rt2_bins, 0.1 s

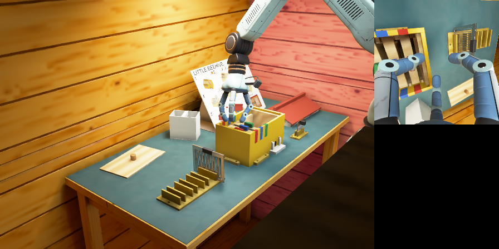R 460 9 169, -7 41 -91, 79 58 21, 48, tips 0 -32 147, 28 16 147, -27 16 147. Base. Camera 98 1192 663, 38 -84 -39, -92 -40 -3

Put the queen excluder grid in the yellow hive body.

0 130 138 128 121 126 139 169 128 128 128 128 128 128 128 128 128 128 128 128
